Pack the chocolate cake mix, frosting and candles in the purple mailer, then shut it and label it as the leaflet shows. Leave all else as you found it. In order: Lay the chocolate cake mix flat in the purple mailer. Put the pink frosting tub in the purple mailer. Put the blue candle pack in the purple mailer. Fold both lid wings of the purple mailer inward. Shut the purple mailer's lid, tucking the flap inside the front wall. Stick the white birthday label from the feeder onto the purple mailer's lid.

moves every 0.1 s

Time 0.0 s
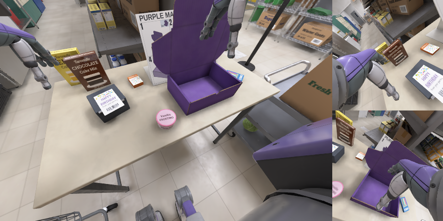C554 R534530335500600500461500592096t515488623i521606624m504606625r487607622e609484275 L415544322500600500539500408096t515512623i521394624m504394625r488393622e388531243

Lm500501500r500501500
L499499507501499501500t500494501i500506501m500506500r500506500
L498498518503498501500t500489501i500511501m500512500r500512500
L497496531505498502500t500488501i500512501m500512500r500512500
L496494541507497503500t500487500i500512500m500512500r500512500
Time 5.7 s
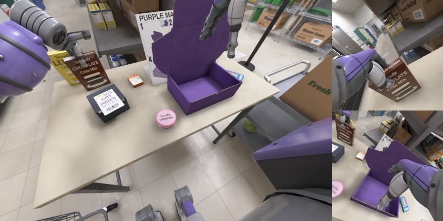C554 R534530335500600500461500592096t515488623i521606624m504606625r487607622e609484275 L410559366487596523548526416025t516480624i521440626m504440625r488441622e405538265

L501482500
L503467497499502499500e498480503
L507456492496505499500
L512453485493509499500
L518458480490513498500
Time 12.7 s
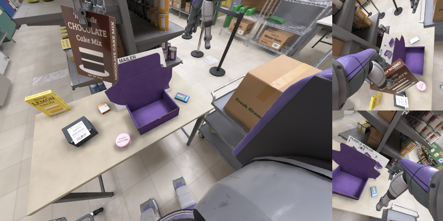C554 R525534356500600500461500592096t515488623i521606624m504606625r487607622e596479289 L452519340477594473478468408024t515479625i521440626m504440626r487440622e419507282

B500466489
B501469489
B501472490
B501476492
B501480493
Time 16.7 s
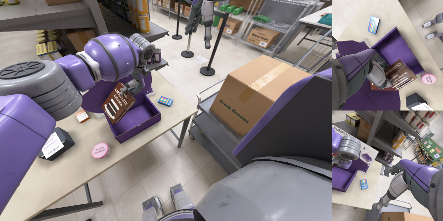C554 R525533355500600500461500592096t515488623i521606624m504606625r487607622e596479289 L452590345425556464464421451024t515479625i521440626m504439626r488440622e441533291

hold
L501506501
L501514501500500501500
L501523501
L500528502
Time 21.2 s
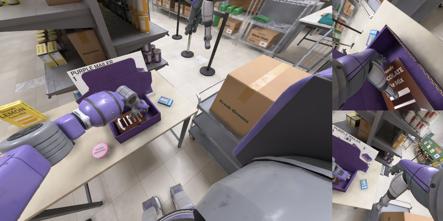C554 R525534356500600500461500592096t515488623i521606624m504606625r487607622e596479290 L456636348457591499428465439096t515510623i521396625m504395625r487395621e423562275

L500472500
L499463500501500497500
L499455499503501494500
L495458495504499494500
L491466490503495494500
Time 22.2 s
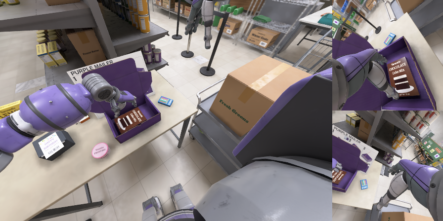C554 R525533356500600500461500592096t515488623i521606624m504606625r487607622e596479290 L447610336472596495444480419096t515510623i521396625m504395625r487395621e400553261

L479499474501481495500
L479498474501481496500
L478498474501481496500
L479498474501482496500
L478497474502481496500
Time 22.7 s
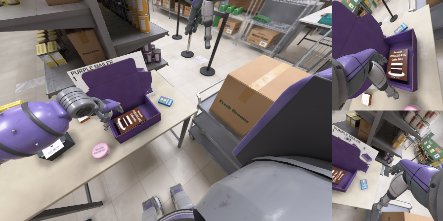C554 R525534356500600500461500592096t515488623i521606624m504606625r487607622e596479290 L436609322482598490474486404096t515510623i521396625m504395625r487395621e390555245

L479498474502481497500
L479499474502481497500
L480501475502482497500
L481504477503482497500e491495472
L483508479503481497500
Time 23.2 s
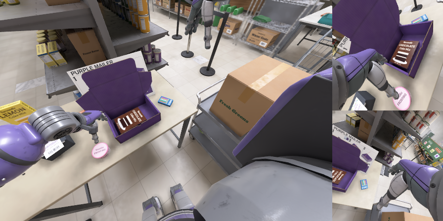C554 R525534356500600500461500592096t515488623i521606624m504606625r487607622e596479290 L425609308492599491509491401096t515510623i521396625m504395625r487395621e384554228

L484512480503481498500
L486517481504481498500
L488521483504481498500
L489524484504481498500
L490524486504482499500
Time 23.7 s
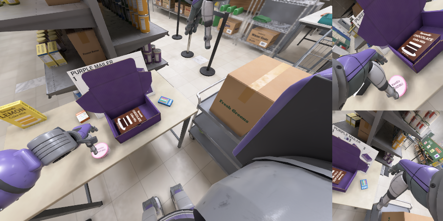C554 R525533356500600500461500592096t515488623i521606624m504606625r487607622e596479290 L418617299498600496539497408096t515510623i521396625m504395625r487395621e384556217

L492519489503486500500
L495513493502491500500
L497508496501494500500
L498504498
L499502499500499500500
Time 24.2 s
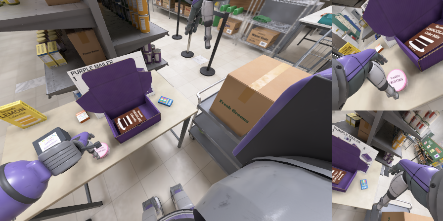C554 R525533356500600500461500592096t515488623i521606624m504606625r487607622e596479290 L415625295500600500557500418096t515510623i521396625m504395625r487395621e386560214

hold
hold
hold
L501505500
L501510500
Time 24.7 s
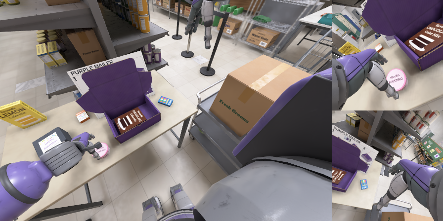C554 R525533356500600500461500592096t515488623i521606624m504606625r487607622e596479290 L415627295500600500557500418096t515510623i521396625m504395625r487395621e386560214

L500516499
L500520499
L501521500e503506502
L500521500
L500517500
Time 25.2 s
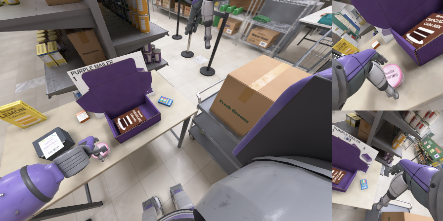C554 R525533356500600500461500592096t515488623i521606624m504606625r487607622e596479290 L415637295500600500557500418096t515510623i521396625m504395625r487395621e388564215

L500513499
L500506500
L500502500
hold
Lt500493501i500505500m500504500r500503500
Lt500491501i500507500m500506500r500506500
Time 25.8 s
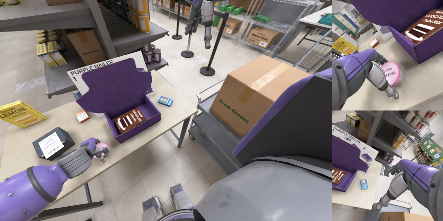C554 R525534356500600500461500592096t515488623i521606624m504606625r487607622e596479290 L415640294500600500557500418096t515509624i521398625m504396625r487395621e389565215

L500500500t500492501i500506501m500506501r500506500
Lt500494500i500506500m500506500r500506500
Lt500495500i500506500m500505500r500506500
Lt500495500m500505500r500506500
Lt500499500i500505500m500505500r500506500
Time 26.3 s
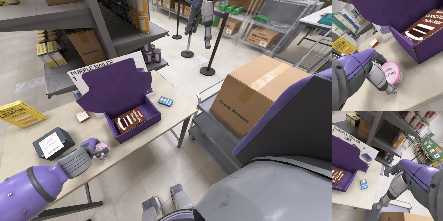C554 R525534356500600500461500592096t515488623i521606624m504606625r487607622e596479290 L415640294500600500557500418076t515498624i521408625m504405625r488406621e389565215

Li500506500m500505500r500506500
Li500506500m500505500r500506500
Li501500500m500505500r500506500
Li500499500m500505500r500505500
Lm500505500r500505500
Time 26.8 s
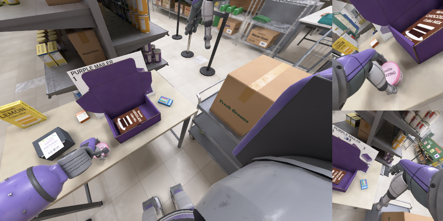C554 R525534356500600500461500592096t515488623i521606624m504606625r487607622e596479290 L415640294500600500557500418071t515499624i521412625m504413625r488415621e389565215

Lm500505500r500505500
Lt500496500i500502500m499500500r500502500
Lt500490501i500505501m500501500
Lt500485500i500508500m500502499
Lt500486500i500508500m500504499
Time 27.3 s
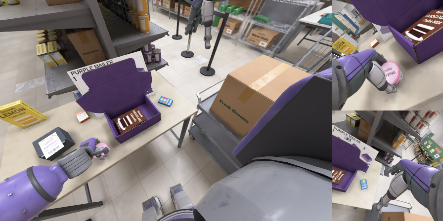C554 R525534356500600500461500592096t515488623i521606624m504606625r487607622e596479290 L415640295500600500557500418068t515496624i521412626m504414625r488419621e389565215

L500501500i500509500m500505500
Lr500501500
L500501500500500499500
hold
hold
L500493500
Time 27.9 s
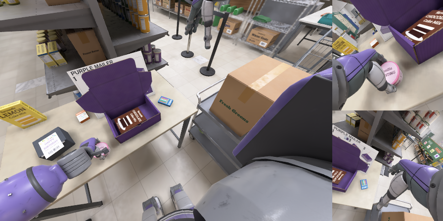C554 R525534356500600500461500592096t515488623i521606624m504606625r487607622e596479290 L415640295500600500557500418067t515495624i521413625m504415625r488419621e389565215

L500482500
L500469502
L500460503
L500453506
L502453508e492483508
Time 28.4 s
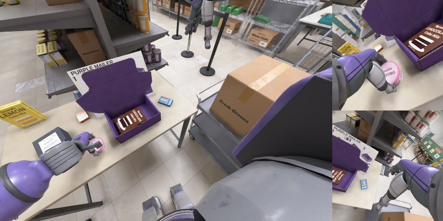C554 R525533356500600500461500592096t515488623i521606624m504606625r487607622e596479290 L415623296500600500557500418067t515495624i521413625m504414626r488420621e386559215

L509456514e496490518
L515464520e502500527
L524474527e509510537
L530482533e515514545
L531493536e521515547
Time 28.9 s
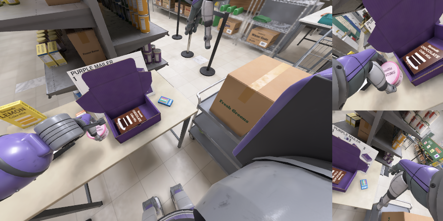C554 R525533356500600500461500592096t515488623i521606624m504606625r487607622e596479290 L425606308501600500557500418067t515495624i521413625m504414626r488420621e388560231

L532500539e525515547
L531505539e528513544
L532508540e530511542
L531508541e532508539
L530509540e533505536
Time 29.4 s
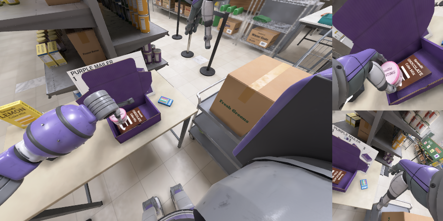C554 R525533355500600500461500592096t515488623i521606624m504606625r487607622e596479289 L442609329500600499557499418067t515495624i521413625m504414626r488420621e403567254

L530508540
L529508538
L524507531
L515504521
L508502512
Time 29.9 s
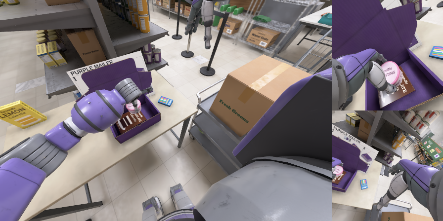C554 R525534355500600500461500592096t515488623i521606624m504606625r487607622e596479289 L456613347500600499557499418067t515495624i521413625m504414626r488420621e420567269

L504501506
Lt502488500i499509500m501505499
L501500501
hold
L500500500
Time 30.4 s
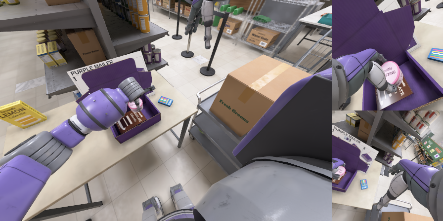C554 R525533356500600500461500592096t515488623i521606624m504606625r487607622e596479290 L457613349500600500557500418067t516495624i521413625m504415625r488420621e422567270

hold
hold
L499507500t499488500
L499517500
L500526499e504507497
L500530500500500501500e505507497
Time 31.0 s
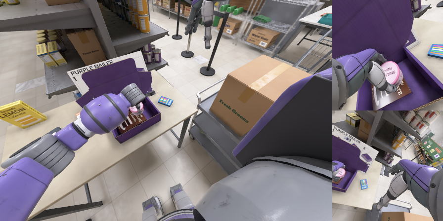C554 R525534356500600500461500592096t515488623i521606624m504606625r487607622e596479290 L457622349500600500557500418067t515495624i521413625m504415625r488420621e423569269

L499529500
L500526499
L500517500
L500510500t500491500i499507500m500504499
L500505500t500497500i500502500m500501500
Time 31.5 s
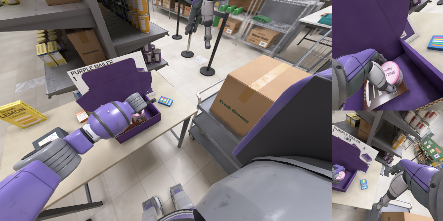C554 R525533355500600500461500592096t515488623i521606624m504606625r487607622e596479290 L456632349500600500557500418067t515496624i521413625m504415625r488420621e426573268

Lt500501500i500499500m500499500r500499500
Lt500501500i500498500m500498500r500498500
Lt500501500i500498500m500498500r500497500
Lt500502500i500498500m500498500r500497500
Lt500505500i500495500m500493500r500493500
Lt500510500i500490500m500488500r500485500
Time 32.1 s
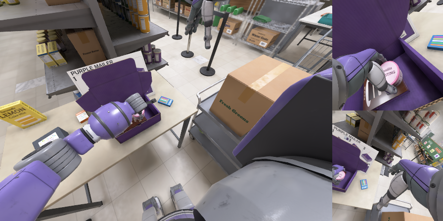C554 R525534355500600500461500592096t515488623i521606624m504606625r487607622e596479290 L457632349500600500557500418079t515501624i521407626m504408625r488413621e426573268

Lt500508500
Lt500504500m500494500r500490500
Li500499500r500495500
hold
hold
R501500500
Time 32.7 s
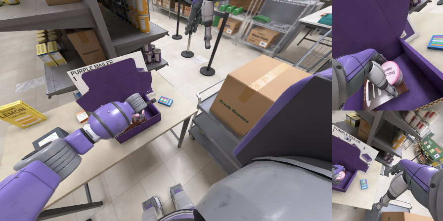C554 R525533355500600500461500592096t515488623i521606624m504606625r487607622e596479290 L456632349500600500557500418092t515507624i521400625m504400625r488399622e426573268

R506501502500502500500
R516503506501505501500
R526506509501507501500
R536510511500510501500
R541515513500512502500e523530494
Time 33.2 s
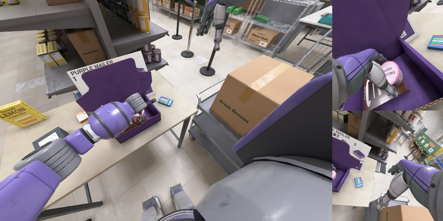C554 R538537360498600501473498596096t515488623i521606624m504606625r487607622e602484287 L456632349500600500557500418092t515507624i521400625m504400625r488399622e426573268

R545523513500514503500e526540494
R543531511499514503500e523545496
R537539509498513502500e519550499
R526546507497512502500e513555504
R513552507496510502500e505557509
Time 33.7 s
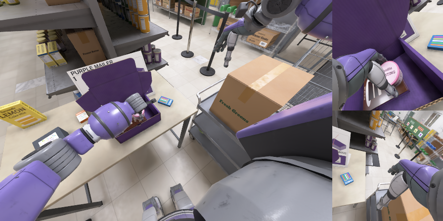C554 R556557365492600499496501600096t515488623i521606624m504606625r487607622e613510287 L456632349500600500557500418092t515507624i521400625m504400625r488399622e426573268

R497552506496507501500e497559514
R482554505496505500500e489560521
R468546506498502499500e481554525
R457536506500499498500e474545528
R449530504501497497500e469539529
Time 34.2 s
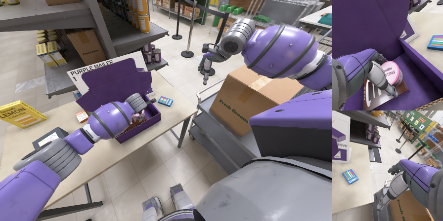C554 R544579368492600494501506600096t515488623i521606624m504606625r487607622e606539298 L456632349500600500557500418092t515507624i521400625m504400625r488399622e426573268

R447520503503496497500e466530528
R449511502505495497500e467522525
R452506500505495497500e468516523
R458502499505496497500e471510520
R467499499505497498500e477506515
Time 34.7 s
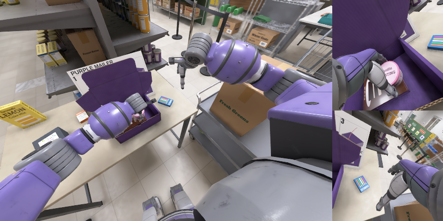C554 R516585369499600503493497600096t515488623i521606624m504606625r487607622e588550311 L456632349500600500557500418092t515507624i521400625m504400625r488399622e426573268

R477499499504497499500e484504510
R488499500502498499500e491502505
R496499500
hold
hold
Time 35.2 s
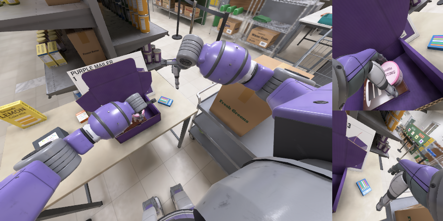C554 R511585369500600505491495599096t515488623i521606624m504606625r487607622e584551314 L456632349500600500557500418092t515507624i521400625m504400625r488399622e426573268

R500500500
R499500501500501500500t500503501i500497501m500497500r500497500 L500497500
R495500505500504500500t500508501i500492501m500491500r500491500 L500489500
R491500509499509500500t500505501i500496501m500499500r500494500 L500479500
R487502513498513500500t500520503i500490502m500494500r500494500 L500467501
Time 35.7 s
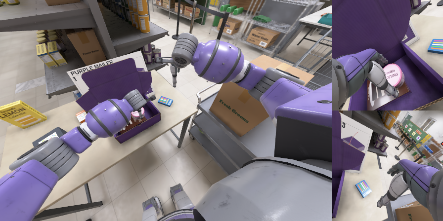C554 R509585371500600504500496600091t515495624i521600626m504602625r488599622e579553316 L456625349500600500557500418092t515507624i521400625m504400625r488399622e425572268

R485506516498515500500t500504500i500496500 L498462499e488486505
R486515515499514500500r500497500 L493464493e483487500
R487526513500513500500t500496499i500503499 L486471485501501500500e477491492
R489536510500511500500t500518500i500491501m500493500 L477480476501502501500e469495481
R491545509500509500500t500499500i500500499m500499500 L469486468501502501500e464497472
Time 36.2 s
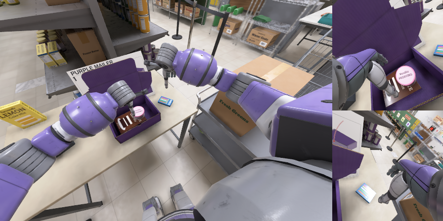C554 R502598378501600502524498597068t515508626i521591626m504593625r488596622e564558320 L449610341499600502556502417092t515507624i521400625m504400625r488399622e414567265

R492548508500508501500i500501499 L465490465501501501500e463496466
R492549508500508501500i500505499 L464491464501501501500e463494462
R492549508500508500500 L465491464501502501500e465491460
R493547508500507500500 L465491463501502501500e467489457
R494535506500505501500 L465490465501502501500e470485457
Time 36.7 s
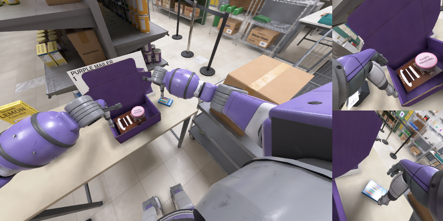C554 R498624383500600500537500593082t515499625i521595625m504596625r488596622e552567317 L430604322497600505553506416092t515507624i521400625m504400625r488399622e395563244

R496525504500504501500 L464491463501502501500e472482453
R498514502 L465491463501502501500e475478451
R499506501500501500500 L466490465502501501500e479474451
R500503501 L464490464502501501500
L464491464501502501500
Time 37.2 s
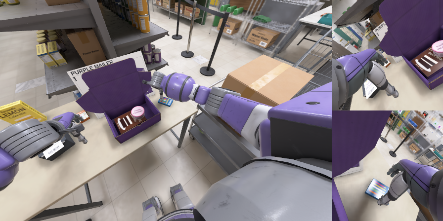C554 R497630384500600500540500592082t515499625i521595625m504596625r488596622e548569316 L410599302495600509550510414092t515507624i521400625m504400625r488399622e382550217

L465491464501502501500
R500500500 L464490464501502501500
L465490465502502501500
L467491466
L474493473501501501500
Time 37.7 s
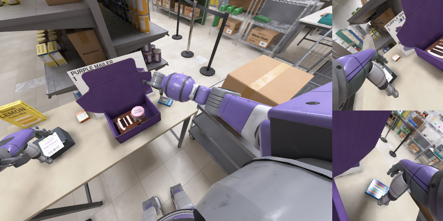C554 R497630384500600500540500592082t515499625i521595625m504596625r488596622e548569316 L392594283494599512547513413092t515507624i521400625m504400625r488399622e381527191

L482495482
L489498490
L494499495
hold
L499500499
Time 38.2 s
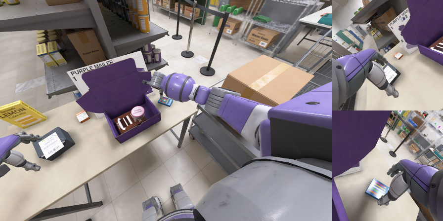C554 R497630384500600500540500592082t515499625i521595625m504596625r488596622e548569316 L388593279493599512546514413092t515507624i521400625m504400625r488399622e383520185

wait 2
R500501500
R500505500
R500510499
R500516499
R500520500
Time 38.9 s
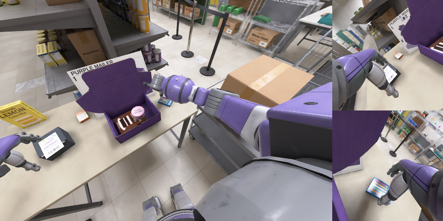C554 R497634383500600500540500592082t515499625i521595625m504596625r488596622e546571315 L388593279493599512547514413092t515507624i521400625m504400625r488399622e383520185

R500521500
R500520500
R500518499
R501513499
R500506500
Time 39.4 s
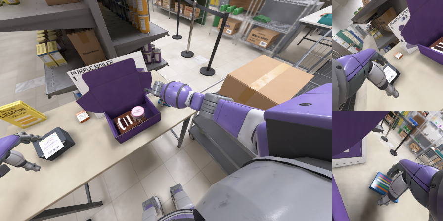C554 R497644383500600500540500592082t515499625i521595625m504596625r488596622e543573313 L388593279493599512547514413092t515507624i521400625m504400625r488399622e383520185

hold
hold
R500500500t500501500i500497500m500497500r500497500
Rt500503500i500495500m500495500r500495500
R500501500i500495500m500495500r500495500
Rt500503499i500495500m500495500r500495500
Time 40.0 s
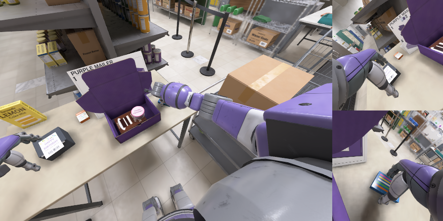C554 R497644383500600500540500592074t515502625i521590625m504591625r488591622e542574313 L388593279493599512547514413092t515507624i521400625m504400625r488399622e383520185

Rt500503499i500495500m500495500r500495500
Rt500504500i500495500m500495500r500495500
Rt500506500i500495500m500495500r500495500
Rt500506500i500495500m500495500r500495500
Rt500505500i500495500m500495500r500495500
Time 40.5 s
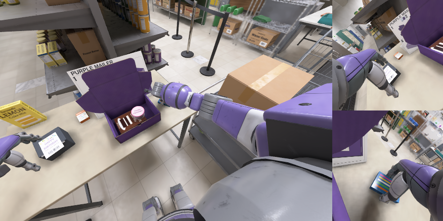C554 R497644383500600500540500592059t515509624i521582625m504583625r488583622e542574313 L388593279493599512547514413092t515507624i521400625m504400625r488399622e383520185

Rt500505500i500495500m500495500r500495500
Rt499500500i501500500m500495500r500495500
Rt500505500i500499500m500500499r500496500
Rt500510500i500497500r500499500
Rt500515499i499494499m500499499r500499500
